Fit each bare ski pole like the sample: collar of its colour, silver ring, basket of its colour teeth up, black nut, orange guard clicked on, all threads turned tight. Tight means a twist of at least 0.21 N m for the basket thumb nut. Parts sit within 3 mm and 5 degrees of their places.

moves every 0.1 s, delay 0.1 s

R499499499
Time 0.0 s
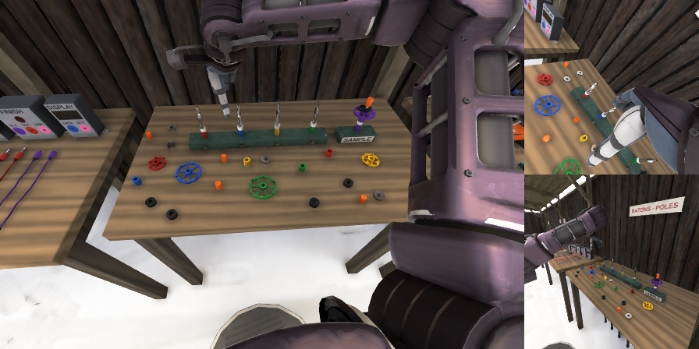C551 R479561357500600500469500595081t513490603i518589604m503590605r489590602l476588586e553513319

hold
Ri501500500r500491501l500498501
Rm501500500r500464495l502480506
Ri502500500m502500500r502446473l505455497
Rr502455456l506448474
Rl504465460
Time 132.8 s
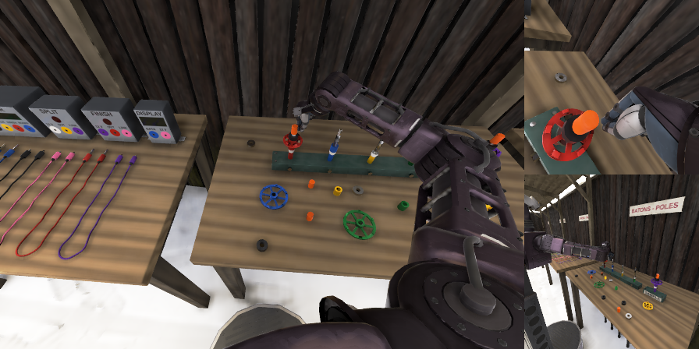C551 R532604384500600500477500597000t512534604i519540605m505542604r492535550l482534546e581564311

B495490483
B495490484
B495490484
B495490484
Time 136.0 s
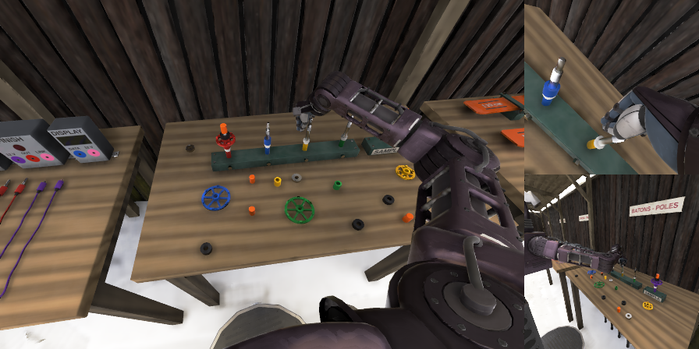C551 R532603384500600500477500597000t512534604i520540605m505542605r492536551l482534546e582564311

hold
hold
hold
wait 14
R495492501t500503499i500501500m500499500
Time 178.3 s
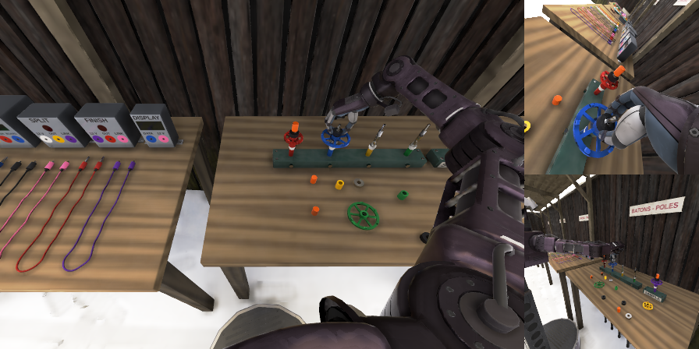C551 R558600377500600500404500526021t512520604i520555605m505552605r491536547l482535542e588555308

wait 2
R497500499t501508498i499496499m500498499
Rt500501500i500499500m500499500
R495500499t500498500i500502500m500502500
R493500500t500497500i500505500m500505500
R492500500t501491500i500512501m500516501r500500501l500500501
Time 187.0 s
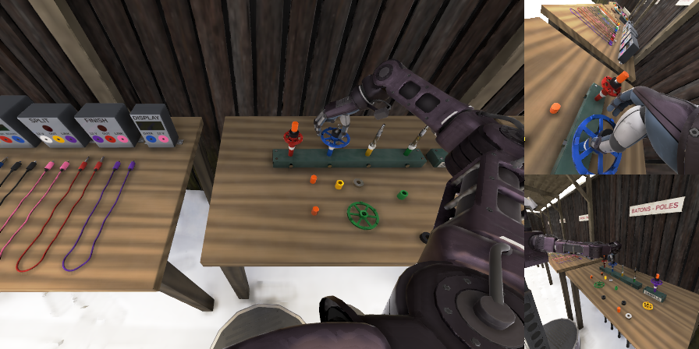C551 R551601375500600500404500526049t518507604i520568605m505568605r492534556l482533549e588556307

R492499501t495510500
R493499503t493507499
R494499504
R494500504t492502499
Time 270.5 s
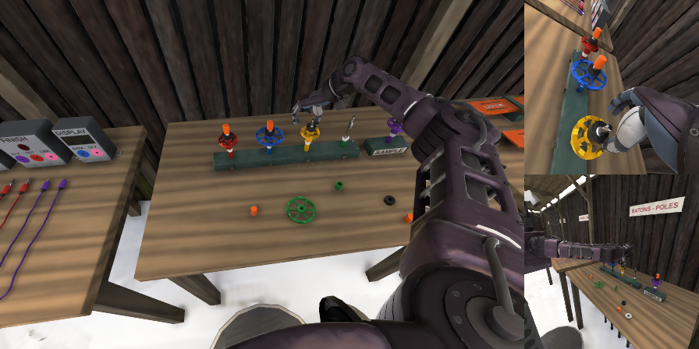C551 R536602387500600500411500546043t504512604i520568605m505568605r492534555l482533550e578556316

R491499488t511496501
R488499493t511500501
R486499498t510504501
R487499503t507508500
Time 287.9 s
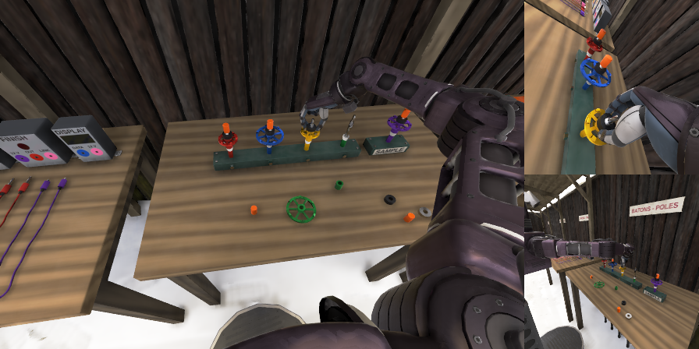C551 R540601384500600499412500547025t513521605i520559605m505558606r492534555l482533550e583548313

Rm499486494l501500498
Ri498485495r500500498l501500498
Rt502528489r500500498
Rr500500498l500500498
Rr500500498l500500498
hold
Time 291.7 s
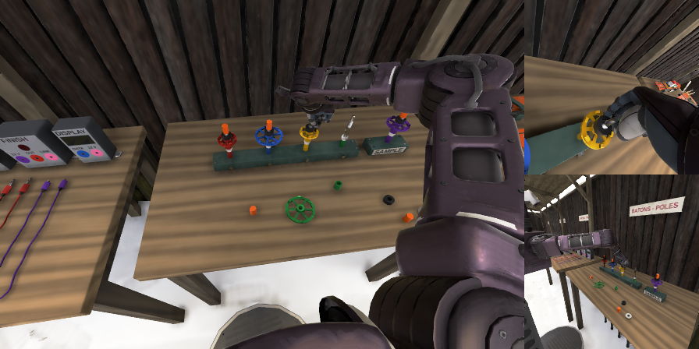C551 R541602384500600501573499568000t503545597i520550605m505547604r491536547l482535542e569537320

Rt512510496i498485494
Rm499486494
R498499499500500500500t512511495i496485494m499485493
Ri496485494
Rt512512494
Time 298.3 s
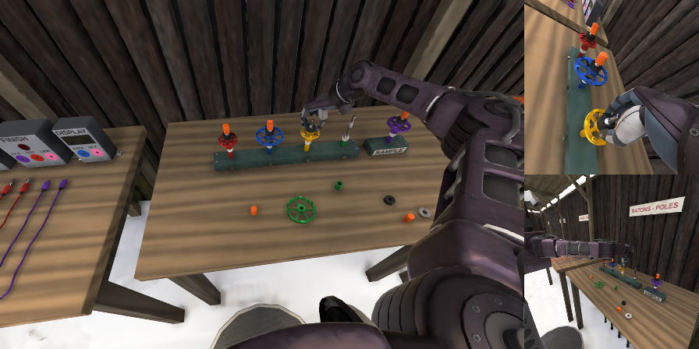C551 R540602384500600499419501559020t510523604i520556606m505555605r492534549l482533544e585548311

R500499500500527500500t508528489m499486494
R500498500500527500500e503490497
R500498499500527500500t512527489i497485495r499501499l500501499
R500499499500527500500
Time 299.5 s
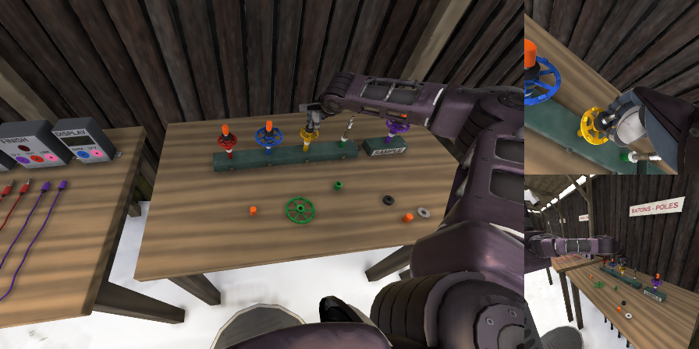C551 R541603384500600500498500600010t506528602i520555605m504545601r491536547l482535542e585544310

R494498498500516500500t509525489i497481494m500493497e491497507
R493497498500522500500e486494510
R494497499499526500500
R494497499499527501500t512524491m500492497
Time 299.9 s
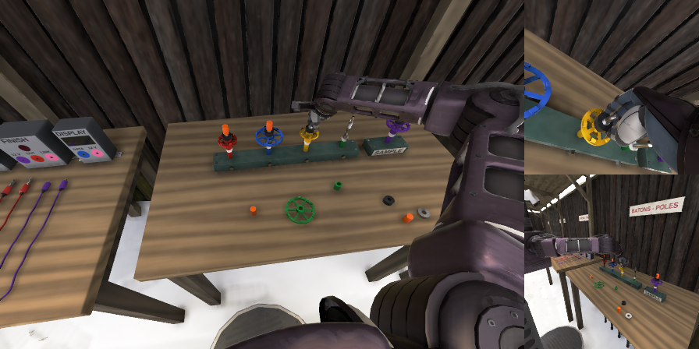C551 R541602384500600500521500598006t503531601i522554606m504546602r491536547l482535542e582543313

R493498498500527501500e480494513
R493498498500527500500i496482494m500492497e476487514
R492498499499527500500e473485514
R492498499499525500500t513516493i496482494m501491496e473485512
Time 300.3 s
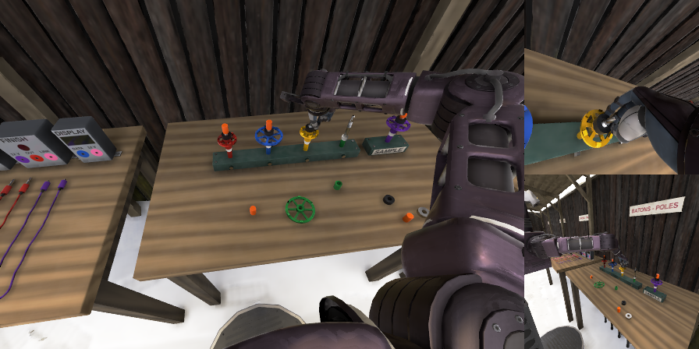C551 R541602384499600501556500583000t502540599i520551605m504544602r491536547l482535542e575540318

R493498499499516500500i497482493m501489495
hold
hold
hold
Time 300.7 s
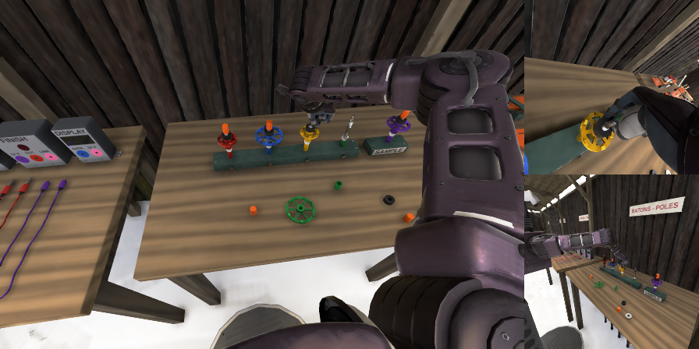C551 R541602384500600501575500566000t503545597i520547606m508546604r491536547l482535542e568536321

R498499499500500500500
hold
Rt511513494i496484493m496487493
hold
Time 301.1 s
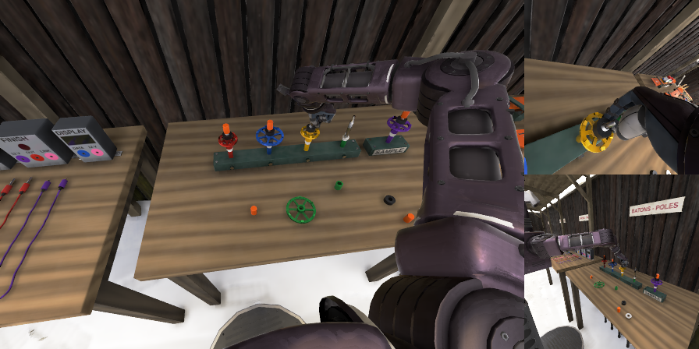C551 R542602384500600502575499566000t504545598i520546605m508546604r491536547l482535542e569536321

R499499499500500500500
Rm496486493
hold
Rt511513493
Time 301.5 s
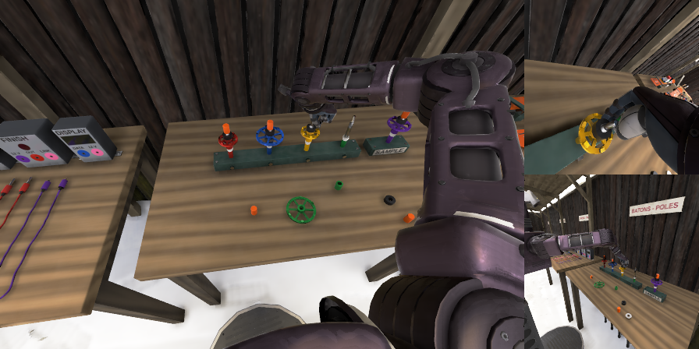C551 R543602384501600503575498566000t503544598i521544605m507546605r491536547l482535542e569536320

Rm497487493
R499499498500500500500t511513492
hold
R499499498m497488494
Rt511512492
hold
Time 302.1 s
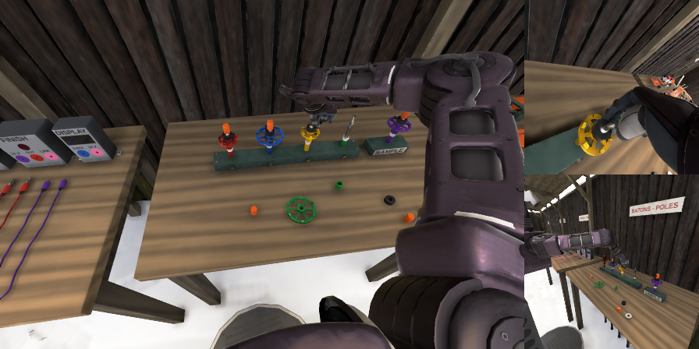C551 R543602384501600503575497566000t504544598i521543605m507546605r491536547l482535542e570536320

Rt510506495i497492496m498492496r500500501l500500501
Rt508488502i499506500m499505500r500499503l501499504
Rt505472505i500519501m500518502r500498507l501497505
Rt505468505i500521501m501522502r500499504l500499504
Rt506464506i500519501m499517501
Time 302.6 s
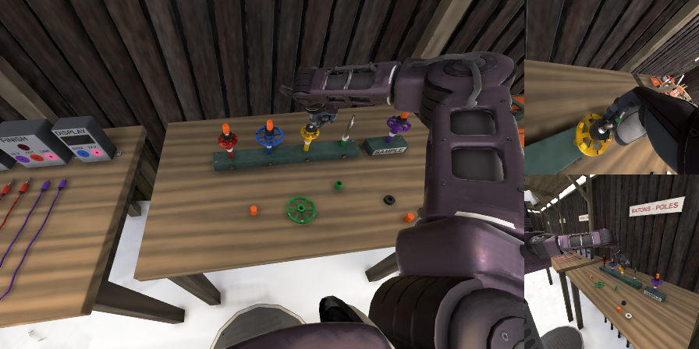C551 R544602384501600503576497565003t509539597i520552605m507555607r492534551l482533546e569537320

Rt506462506i500509500r500500502l500500501
Rt507461506m499501499l501499502
Rt509459505l501499502
R483501493498499501500t510457503m500499499r500500502
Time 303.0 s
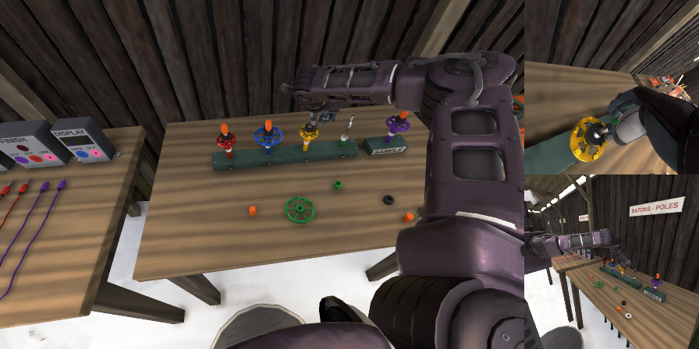C551 R544601385501600503576497565022t510532599i520565605m506567607r492534554l482532549e569536320

R474502491497497501500t511454501e490497504
R472502491497482502500t512449500l500501501e501496499
R476501492498462501500t514445501m500499499e521499489
R480501492498449501500
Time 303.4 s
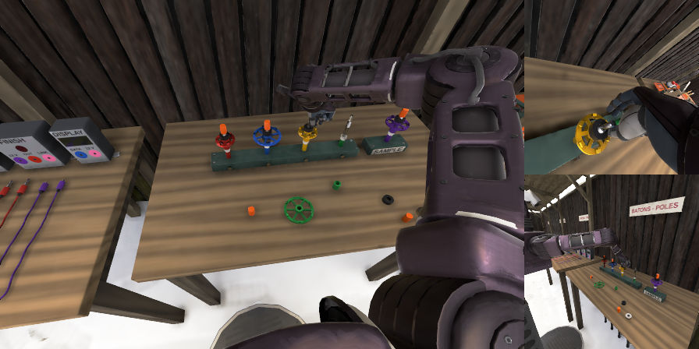C551 R541601384500600501565499576014t507540599i520566605m506566606r492534555l482533550e567535319

R481501491499445501500t519443500
R483502490499446501500t522445499
R487506490499449501500t527451498
R499504499500454501500t503503499
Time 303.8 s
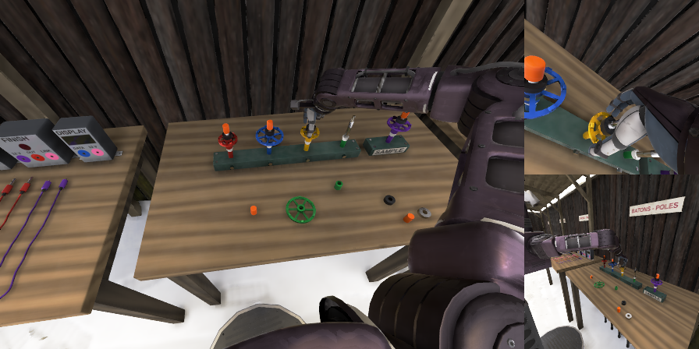C551 R537601383500600499495501600062t521491603i520566605m506565605r492534555l482533550e582536313

R505502502500457501500t492522503
R504500501500458501500t490524504
R500498500500457500500t494516501e499523503
R497498499501455500500t496508500
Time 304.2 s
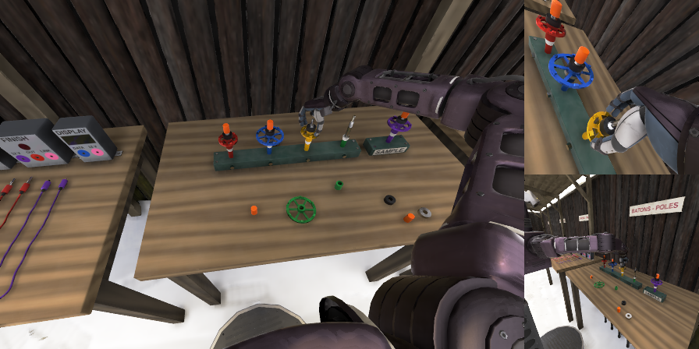C551 R538602383500600498438501579045t516508605i520566605m506565605r492534555l482533550e585540310

R498500498501463501500
R498499499501480501500t498501500
hold
R499499498500499500500
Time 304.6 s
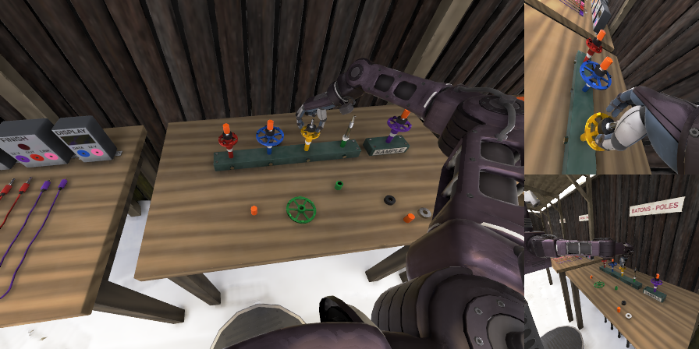C551 R538601383500600499412500547040t513513604i520566605m506565605r492534555l482533550e583548313

hold
hold
R503500500t500505500i500495500m500495500
R506500501
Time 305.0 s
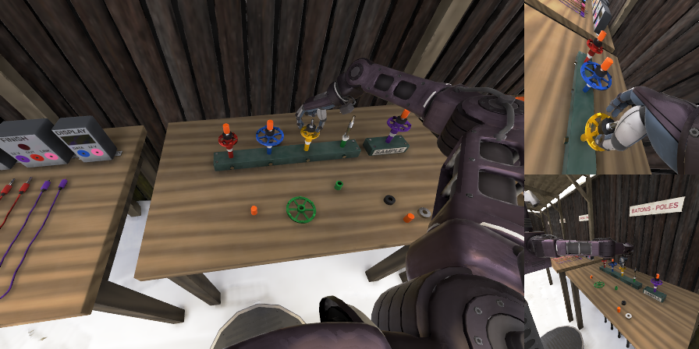C551 R538602383500600499412500547040t513513605i520566605m506565605r492534555l482533550e583548313

R505500501t500505500i500495500
Rt500504500i500495500m500495500
R500499499t500504500i500495500m500495500
Rt500504500i500495500
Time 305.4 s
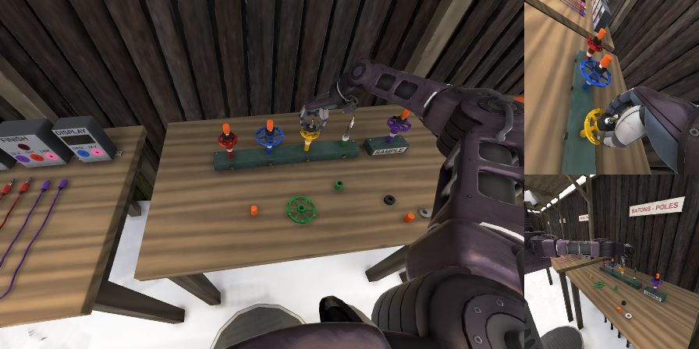C551 R540602384500600499412500547028t513518605i520559605m506559605r492534555l482533550e582548313

Rt500504500i499500500
Rt499500500i499498500m499500500
Rt500511497i499493498m499495498r500500499l500500499
Rt502521493i499487496m499489496r500500497l500500498
Rt502525491i498485495m500487495
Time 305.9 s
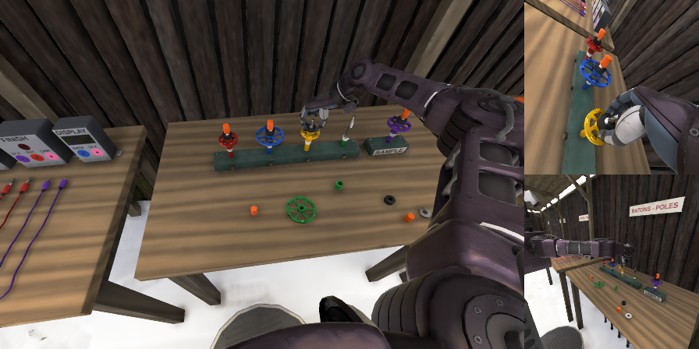C551 R540602384500600499412500547025t513521605i520559606m505558605r492534555l482533550e583548313

Rt502524491i498484495l501500498
Rt502526490i498483495m500488495r500500498l501501498
Rt502527489r500500498
Rr500500498l500500498
Rr500500498l500500498
hold
R499499498500501500500r500500498l500500498
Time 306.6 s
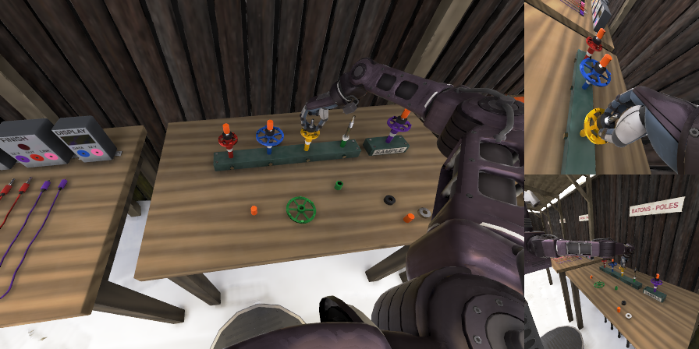C551 R540602384500600499412500547021t513523604i521558606m505555605r492534550l482534546e583548313

R499499498500510500500
R499499498500520499500
R499499498500526499500i497483494m499487495r500501499l500501499
R499499499500527500500
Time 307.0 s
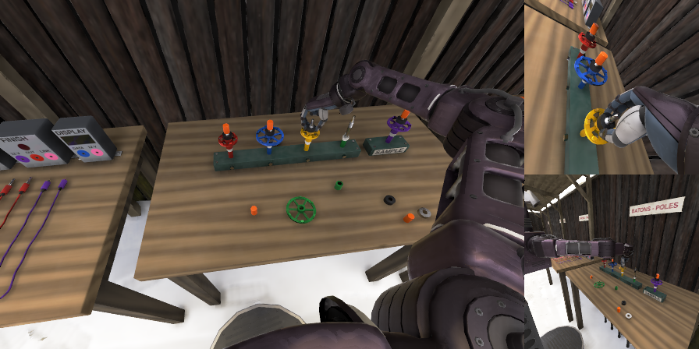C551 R540602384500600499419501559020t511523604i521557605m505555605r492534549l482534544e585547311

R499499500500527500500
R500498500500527500500t510526490r500501499l500501499
R500499500500527500500
R500499500500528500500t514526489
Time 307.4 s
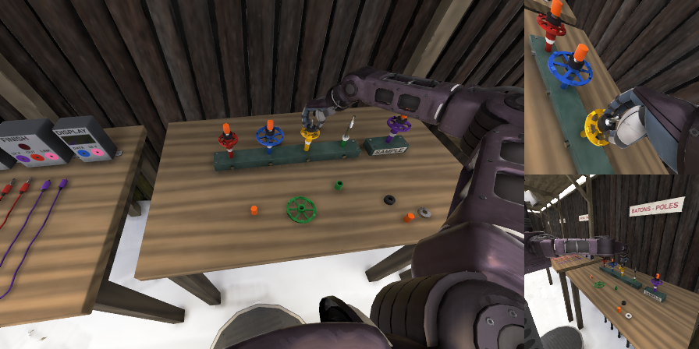C551 R540602384500600499447501585018t505524603i521555605m504555605r492535548l482535543e587544309

R500498499500528500500
R499498499501526500500t517526489
R499498499501521500500
R496498498500514500500t517524490i496483494m500494497
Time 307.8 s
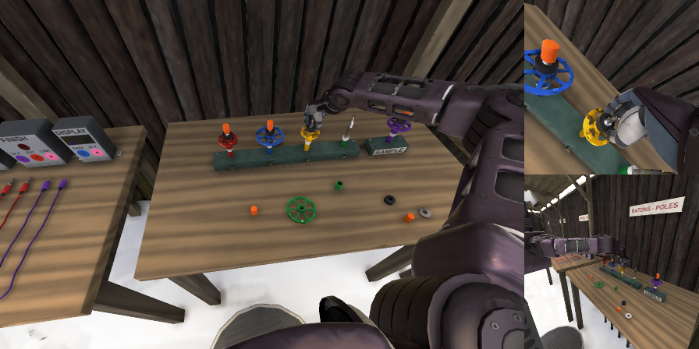C551 R541602384500600499482501598013t505527602i521555605m504550603r492536547l482535543e587543309

R494498498500510500500m500496498
R494497498500509500500
R494497499500509500500t517523490m501499500
R494498499500510500500
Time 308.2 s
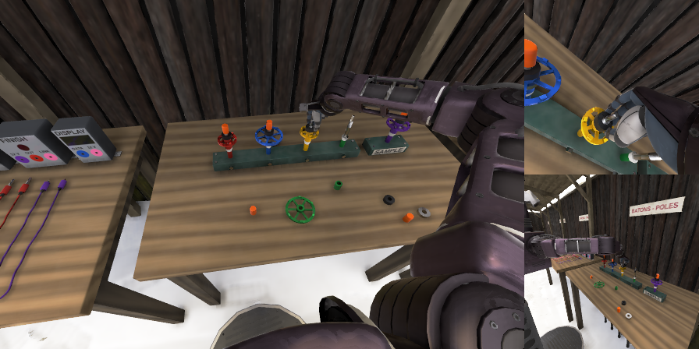C551 R541602384500600500499500600010t506528602i520555605m504547602r492536547l482535543e585543311

R494498499500516501500t509525490i497483495m500492497
R493498499499521501500
R492498499499519500500t509524490i498483495e487495509
R492498499500513500500t511523490i498482494m500495498
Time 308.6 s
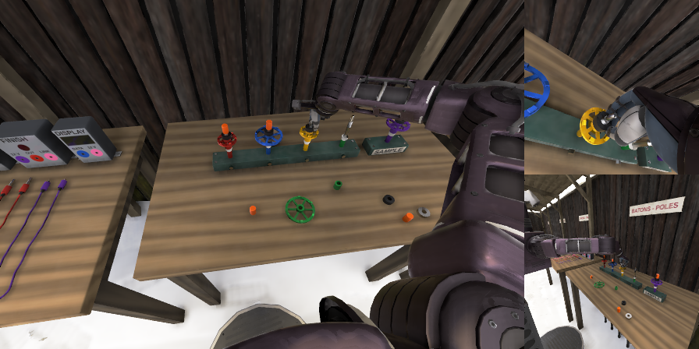C551 R541602384499600500517500599005t506531602i519554605m505544601r492536547l482535543e582543313

R492498499500509500500m500494498
R492498499500508501500t512521491i498483494
R492498499499508501500
R492498499499509500500
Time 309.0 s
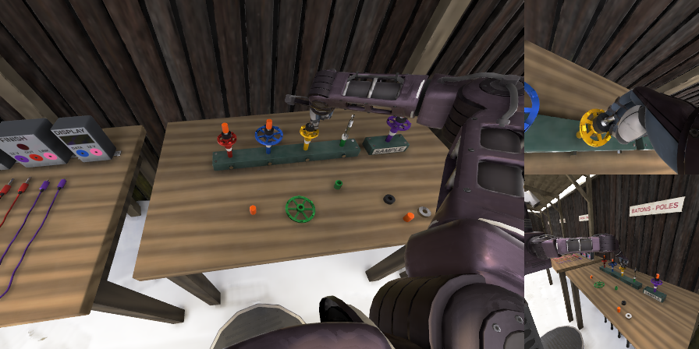C551 R541601384500600500536500593000t503536600i519552605m504543602r492536547l482535543e579541315

R492498499499515500500
R492499499500522501500t513518492i498482493m500492496e481492511
R491499499500526501500e475486513
R492499499499524500500e474485512
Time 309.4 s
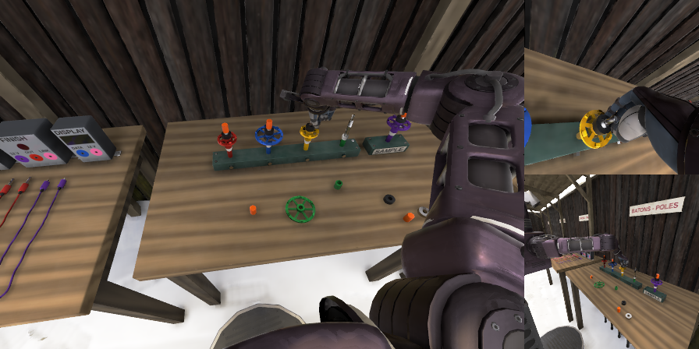C551 R541601384500600500557500582000t502540599i519550605m504544603r492536547l482535543e575540318

R492500497499516500500m500489495e482492508
Ri498484494e492496503
hold
R492499498
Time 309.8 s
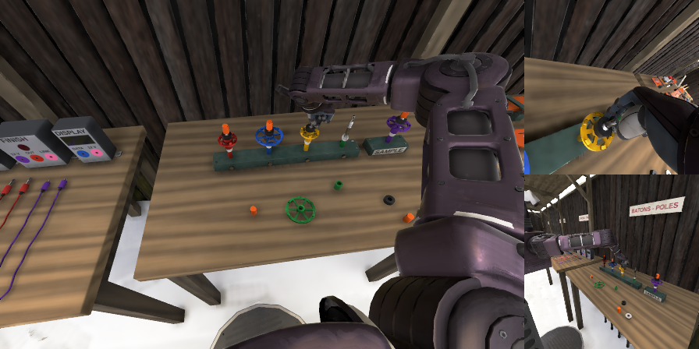C551 R541602384500600501575499566000t503545597i519548605m507547604r492536547l482535543e568537321

R498499499500500500500
hold
Rt511513494i496485493m496486493
Ri496485493
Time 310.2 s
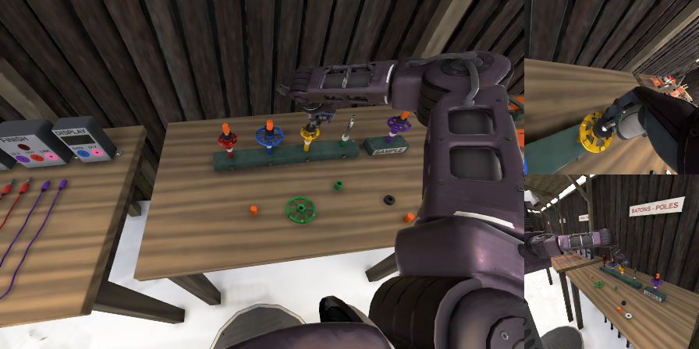C551 R542602384501600502575498566000t504545598i521546605m508546605r492536547l482535543e569537321

R499499499500500500500
hold
Rt512515493
Rt512514492
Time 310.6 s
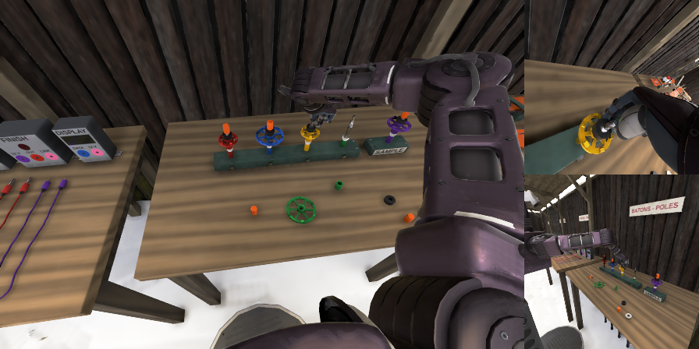C551 R543602384501600503575497566000t503544598i522544605m506546605r492536547l482535543e569537320

R499499498500500500500m498486493
hold
Rt511513492m498487493
Ri495488495
hold
Rt511510493i495490495m500489494
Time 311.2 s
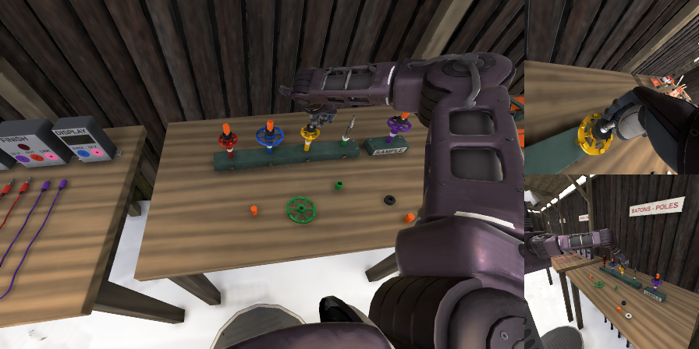C551 R543602384501600504576497565000t504544598i522542604m505547606r492536547l482535543e570537320

Rt509495500i496501499m501501499r499500502l500500502
Rt507475504i498516501m501516501r500499503l501497504
Rt505468505i499522501m501522502r500498507l501498506
Rt506464506i500522501m499518502
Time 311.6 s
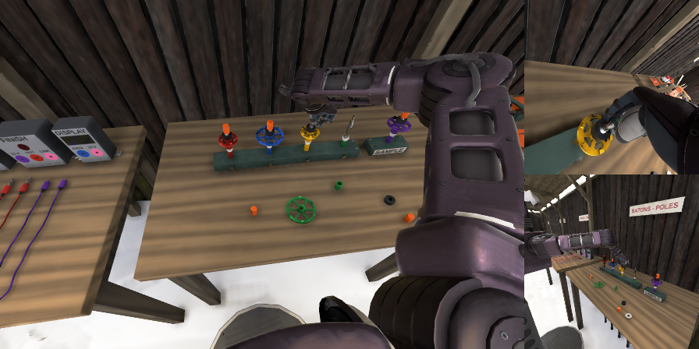C551 R543602384501600503576497565000t508541597i520545604m506550606r491535549l482535544e570537320

Rt506463506i499513500m499509500l500500503
Rt507461506i500505500m499502499r500500502
Rt509459505l500500501
R486501494t510457503r500500501
